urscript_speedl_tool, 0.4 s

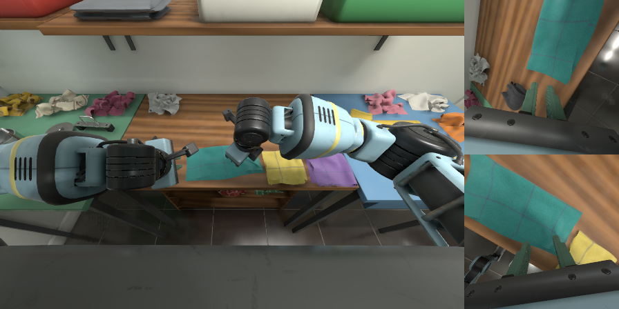R 32 411 286, -4 96 27, 67 -18 72, 41. L -166 394 254, 0 82 57, 16 56 -81, 16. Base. Head 0 54. Camera 1272, 0 81 58, 100 0 0

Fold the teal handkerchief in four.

speedl(in_tool([0.051, -0.014, 0.011, 0.10, -0.21, 0.53]), a=5) # right
rq_move(143) # right
speedl(in_tool([-0.020, -0.047, 0.001, 0.00, 0.00, 0.00]), a=5) # left
rq_move(217) # left
set_base([0.000, 0.000, 0.000])
set_head([0.00, 0.00])
